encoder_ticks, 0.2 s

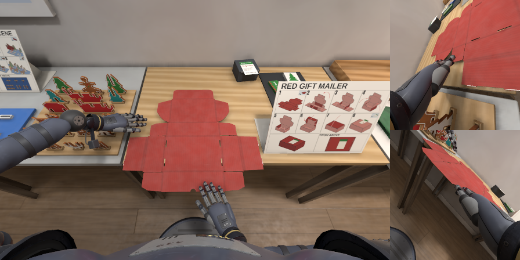R joints 4 42 -92 122 -51 -68 86, 219 -63 756, 25 9 -96, 90 34 27, 30, tips 56 104 74, 27 143 97, 4 154 102, -18 143 100, -40 123 85. L joints 40 63 -64 91 92 -35 -46, 522 307 829, 11 2 -99, -57 82 -5, 27, tips 55 -104 75, 26 -139 102, 5 -153 102, -17 -145 97, -39 -121 88. Torso joints 749. Base. Head 0 56. Camera 121 0 1448, 57 0 -82, 0 -100 0
2090,2527,1001,3435,1463,1269,3031,30,56,104,74,27,143,97,4,154,102,-18,143,100,-40,123,85,2507,2762,1317,3079,3096,1646,1525,27,55,-104,75,26,-139,102,5,-153,102,-17,-145,97,-39,-121,88,749,0,0,2048,2048,2679

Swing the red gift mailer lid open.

2091,2511,1002,3357,1423,1309,3088,30,56,104,74,27,143,98,4,154,102,-17,145,97,-40,123,85,2552,2686,1291,2973,3091,1654,1455,28,56,-103,75,27,-143,96,5,-153,103,-18,-144,97,-40,-123,85,747,0,0,2048,2049,2679
